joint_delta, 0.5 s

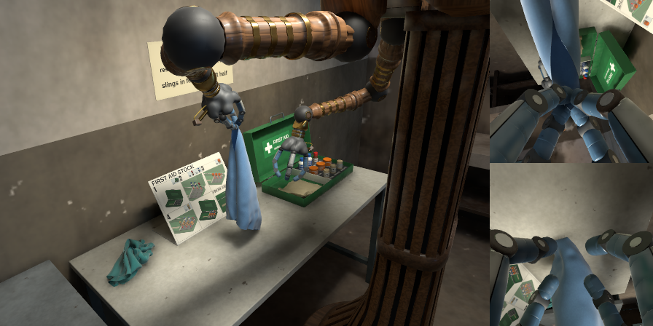R joints 71 52 -124 121 49 -63 -56, 445 -78 1017, 5 41 -91, -46 82 34, 54, tips 0 -37 179, 37 0 179, 0 37 179, -37 0 179. L joints 79 94 -104 130 113 -46 -110, 507 204 1333, 6 -64 -77, 85 44 -30, 0, tips 0 9 180, 11 2 181, 1 -10 179, -10 -1 178. Torso joints 649. Base. Camera -231 1122 1678, 56 -73 -40, -81 -59 -5

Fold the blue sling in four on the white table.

R463486514501466431567501t500500500i500500500m500500500r500500500 L514496459474482485462500t500475483i462498472m499533475r532501477 B500500500
